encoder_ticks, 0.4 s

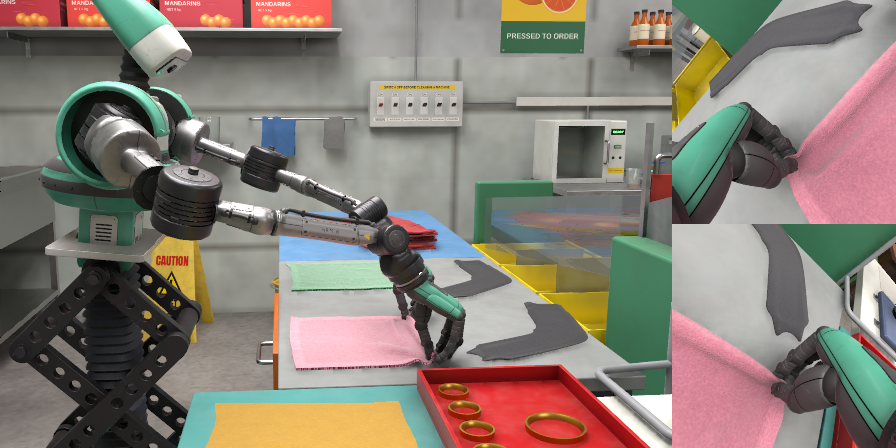R joints 64 57 -70 74 64 -47 20, 604 -373 815, -8 -1 -100, 100 2 -8, 0, tips 15 37 124, 22 50 126, 6 50 126, -13 47 122, -27 49 110. L joints 76 -12 -88 39 48 -55 50, 600 -145 815, -7 1 -100, -97 22 7, 0, tips 16 -37 125, 21 -52 126, 2 -49 124, -13 -47 122, -28 -49 109. Torso joints 263. Base. Camera 350 -1511 1240, 7 98 -17, 100 -7 0
2776,2691,1246,2892,2775,1513,2281,0,15,37,124,22,50,126,6,50,126,-13,47,122,-27,49,110,2916,1907,1041,2495,2597,1421,2622,0,16,-37,125,21,-52,126,2,-49,124,-13,-47,122,-28,-49,109,263,0,0,2048

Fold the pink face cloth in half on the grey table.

2774,2746,1256,2978,2757,1494,2328,0,21,75,103,19,28,114,5,39,119,-13,47,122,-27,49,110,2934,1963,1038,2632,2561,1354,2714,0,21,-77,103,18,-28,114,5,-39,119,-13,-47,122,-27,-49,109,262,0,0,2048
